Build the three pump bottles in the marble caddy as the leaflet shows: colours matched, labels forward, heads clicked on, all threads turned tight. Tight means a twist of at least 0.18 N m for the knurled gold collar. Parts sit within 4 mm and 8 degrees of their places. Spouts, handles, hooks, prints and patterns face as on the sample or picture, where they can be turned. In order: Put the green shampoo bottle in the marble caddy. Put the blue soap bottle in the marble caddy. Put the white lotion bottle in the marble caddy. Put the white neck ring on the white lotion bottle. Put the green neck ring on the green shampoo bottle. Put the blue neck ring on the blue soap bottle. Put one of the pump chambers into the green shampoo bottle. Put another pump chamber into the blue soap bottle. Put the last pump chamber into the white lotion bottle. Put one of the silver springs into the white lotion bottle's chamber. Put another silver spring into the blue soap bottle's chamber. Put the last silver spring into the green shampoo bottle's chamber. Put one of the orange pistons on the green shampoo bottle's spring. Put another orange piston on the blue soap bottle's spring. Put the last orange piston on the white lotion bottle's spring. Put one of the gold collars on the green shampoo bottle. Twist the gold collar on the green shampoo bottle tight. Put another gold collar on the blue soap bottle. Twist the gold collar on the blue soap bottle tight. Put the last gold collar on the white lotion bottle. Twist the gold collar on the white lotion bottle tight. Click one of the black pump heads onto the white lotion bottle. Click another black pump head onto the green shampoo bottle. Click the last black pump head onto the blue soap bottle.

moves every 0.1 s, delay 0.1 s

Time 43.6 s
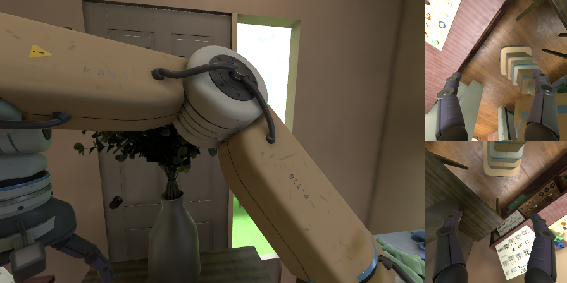C509 R449558290500600500437500422126t500426646i500574647e503494299 L386560218500600500562500578126t500575646i500426647e412493170 E448509

R502481500e498481501 L502480500e498481502
R502485500e498483505 L502484500e496483500
R502490501e498489504 L502490500e497489501
hold
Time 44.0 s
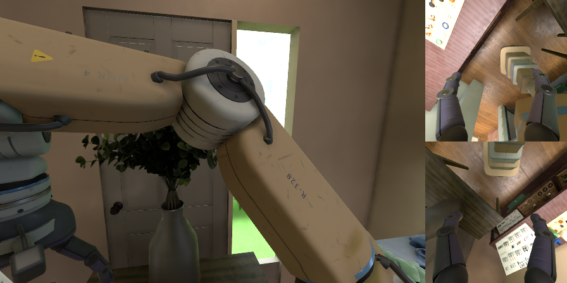C509 R448560290500600500438500422126t500426646i500574647e503494300 L386562218500600500562500578126t500575646i500426647e411494170 E448509

hold
hold
hold
hold
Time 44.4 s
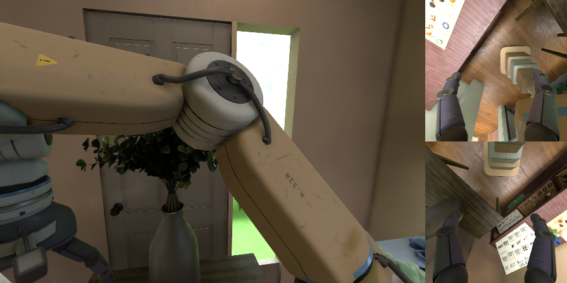C509 R448560290500600500437500422126t500426646i500574647e503494300 L386562218500600500562500578126t500575646i500426647e411494169 E448509

E500502
E501518
E503547
E506581
E509609
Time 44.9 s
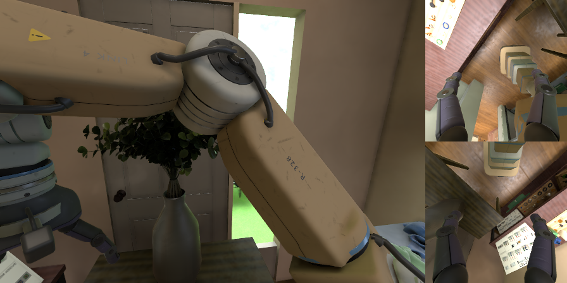C515 R449557291500600500437500422126t500426646i500574647e503492300 L386560219500600500563500578126t500575646i500426647e411492170 E449515

E510624
E509620
E508599
E505564
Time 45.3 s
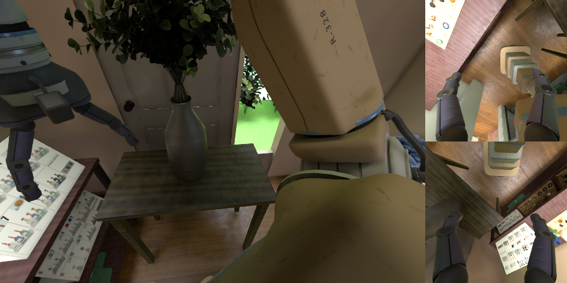C544 R451546296500600500434500425126t500426646i500574647e506480304 L386548228500600500566500575126t500575646i500426647e409480178 E451544

hold
hold
hold
hold
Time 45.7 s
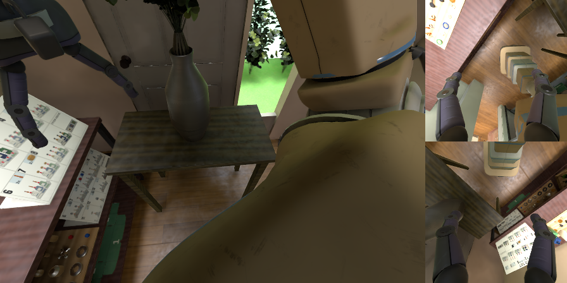C553 R452543300500600500433500426126t500426646i500574647e507477306 L386545231500600500567500574126t500575646i500426647e408477181 E452553

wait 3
B501501505
B502504515
L501499500 B504507528
B507509541
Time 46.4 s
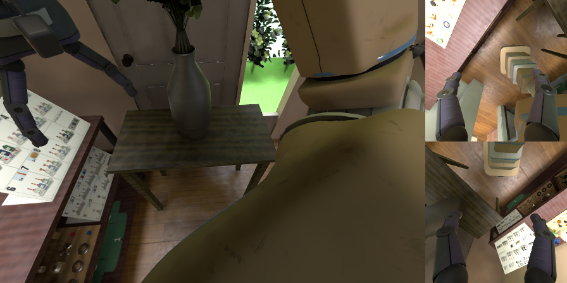C553 R452543299500600500433500426126t500426646i500574647e506477306 L386545231500600500567500574126t500575646i500426647e407477181 E452553

B508512551
B509515561
B510516567
B511518574
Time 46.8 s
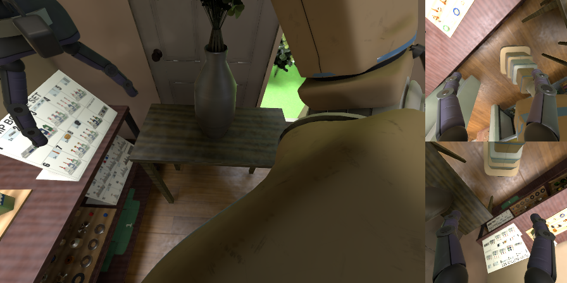C553 R452543300500600500433500426126t500426646i500574647e507477306 L385545232500600500567500574126t500575646i500426647e408477181 E452553

R502499499 B511519576
B511519577
B511518575
B511517570
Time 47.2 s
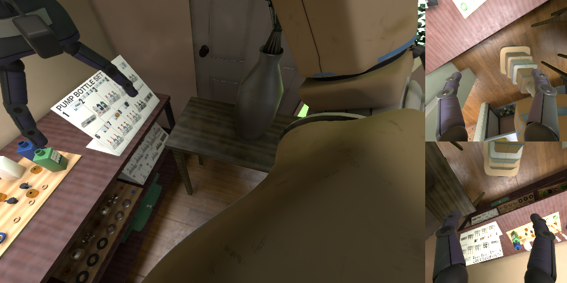C553 R452543299501600500433500426126t500426646i500574647e507477306 L386545231500600500567500574126t500575646i500426647e408477181 E452553

B510515563
B508513555
B506511545
L503498500 B505508533
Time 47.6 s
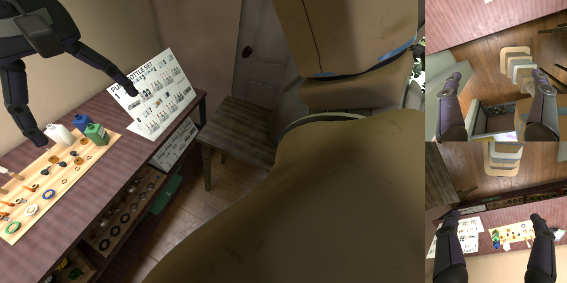C553 R453543300501600500433500426126t500426646i500574647e508477306 L386545232500600500567500574126t500575646i500426647e408477181 E452553

B504505522
B502502510
B503497508
B509491517
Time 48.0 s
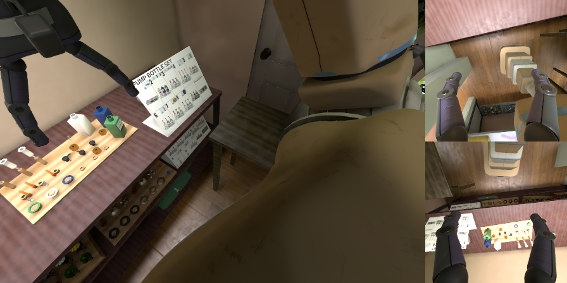C553 R453543300501600500433500426126t500426646i500574647e508477307 L386545232500600500567500574126t500575646i500426647e408477182 E452553

B516485530
B521479542
B527474553
B532470562
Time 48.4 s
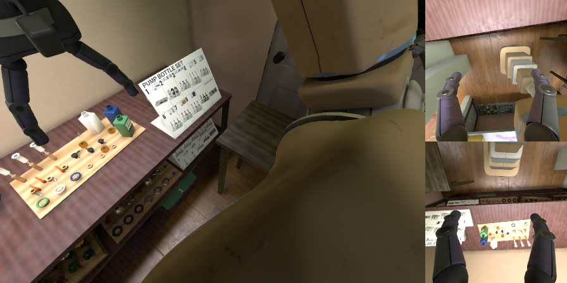C553 R452543300500600500433500426126t500426646i500574647e507477307 L385545232500600500567500574126t500575646i500426647e408477183 E452553

B535468568
B538465574
B539465575
B540464576
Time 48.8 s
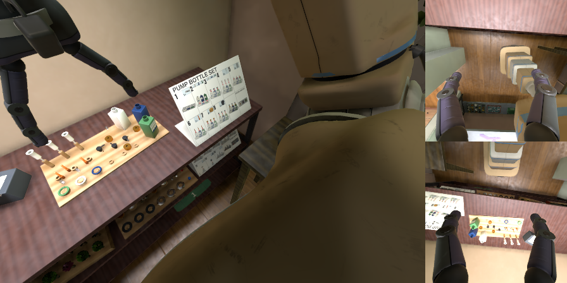C553 R452543300500600500433500426126t500426646i500574647e507477306 L385545232500600500567500574126t500575646i500426647e407477182 E452553

B539465575
B536468569
B532471562
B527475553
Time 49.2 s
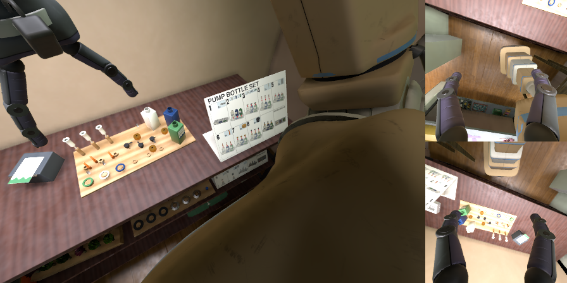C553 R452543299500600500433500426126t500426646i500574647e507477306 L385545232500600500567500574126t500575646i500426647e408477181 E452553

B523478545
B517484533
B510490520
hold
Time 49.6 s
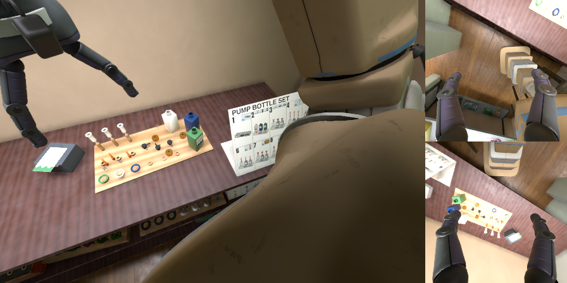C553 R452543299500600500433500426126t500426646i500574647e507477305 L386545231500600500567500574126t500575646i500426647e408477180 E452553

hold
hold
hold
hold
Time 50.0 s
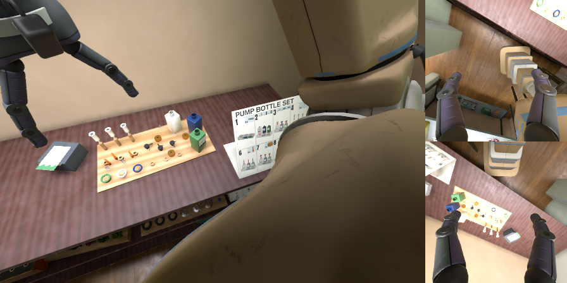C553 R452543299500600500433500426126t500426646i500574647e507477307 L386545231500600500567500574126t500575646i500426647e408477181 E452553

hold
hold
hold
R503499501t500501500i500499500
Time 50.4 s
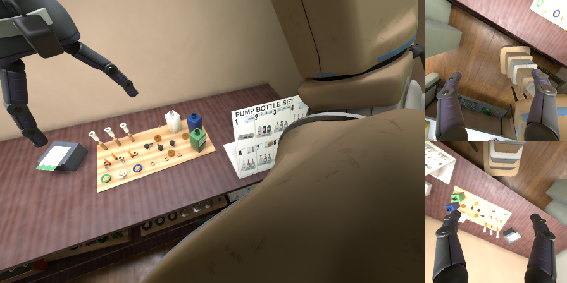C553 R452543300500600500433500426126t500426646i500574647e507477306 L386545232500600500567500574126t500575646i500426647e408477181 E452553

R505502508t500512500i500488500
R509505518500499500500e510498512
R514509531500495500500t500511499i500489499e519495517
R520513543500491500500t500507499i500490499e523497523
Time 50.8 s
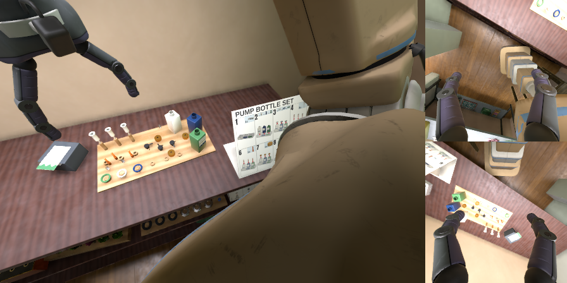C553 R454544303501600500433500425112t500435647i500564647e509477309 L386545232500600500567500574126t500575646i500426647e408477182 E452553

R524516553500485500500t500506500i500489500e523502529
R525518557500479501500t500505500i500488500e521505529
R526519560500477500500t500506500i500488500
R526518560501477500500t500507500i500488500
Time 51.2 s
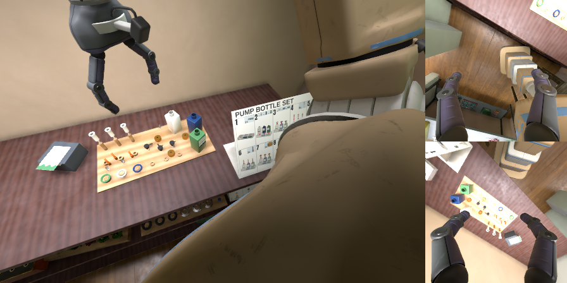C553 R462551325500600500451500413092t500443646i500552647e520477321 L386545232500600500567500574126t500575646i500426647e408477181 E452553

R525518560501476501500t500508500i500488500e512514525
R525520559501476500500t500508500i500490500e508519527
R525523559501476500500t500508500i500495500e505522526
R524526558501477500500t500508500i500496500e502524525
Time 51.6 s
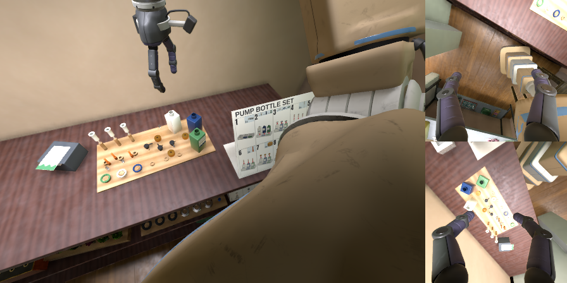C553 R473560351500600499485499401069t500452646i500538647e527483332 L386545231500600500567500574126t500575646i500426647e408477181 E452553

R523532556502477500500t500508500e500530526
R522537552502476500500t500504500e498535526
R520544546501476500500t500505500e496539524
R517548540501477500500i500494499e494542521
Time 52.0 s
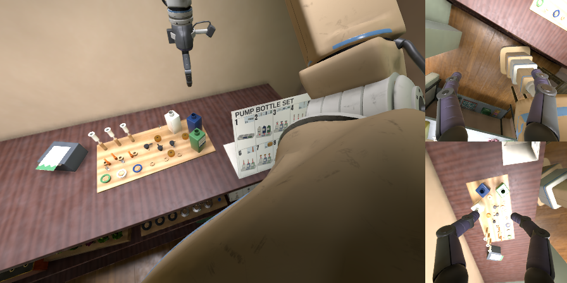C553 R483575376500600499521499402057t500461646i500535647e528495344 L386545231500600500567500574126t500575646i500426647e408477181 E452553

R513555532501478500500t500512498i500481496e493546519
R509557523501481501500t500501500i500501500e493547516
R506550514502488501500e495543512
R503539506502494500500
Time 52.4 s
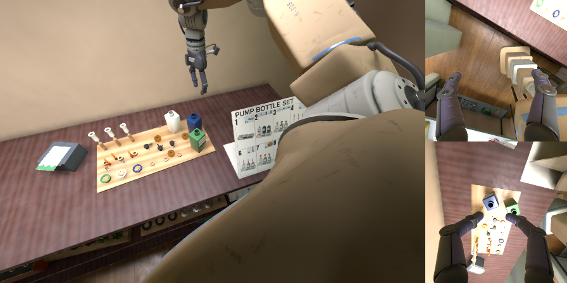C553 R489599390500600498551498414038t500469645i500524645e526514352 L386545231500600500567500574126t500575646i500426647e408477180 E452553

R501526501
R500515498
R500507498
R500501498
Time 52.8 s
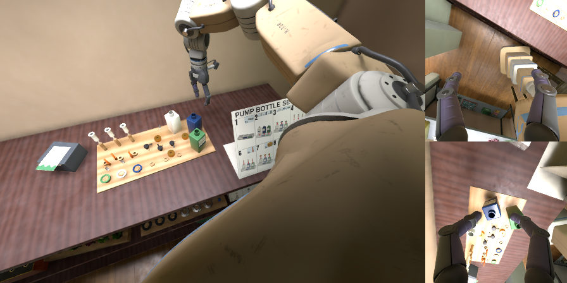C553 R490612392501600500556499417053t500465646i500534646e526523354 L386545231500600500567500574126t500575646i500426647e408477180 E452553

hold
hold
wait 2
R501497497
hold
